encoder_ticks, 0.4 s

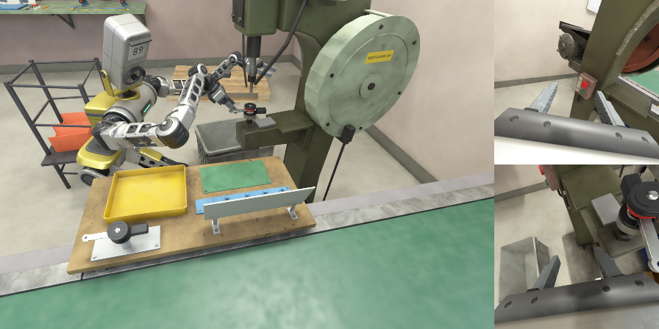R joints 105 18 -72 99 -110 90 61, 496 18 894, 64 21 -74, 32 -95 0, 64. L joints 64 44 -21 85 -119 54 -2, 659 313 947, 93 -32 -17, -32 -95 0, 70. Torso joints 112. Base. Camera 597 -983 1426, -2 76 -65, 100 6 4
3246,2249,1225,3171,799,3074,2741,64,2780,2545,1808,3015,696,2665,2021,70,112,0,0,2048

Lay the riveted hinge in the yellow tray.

3294,2348,1276,3202,784,3073,2699,64,2781,2544,1807,3014,695,2666,2022,70,112,0,0,2048
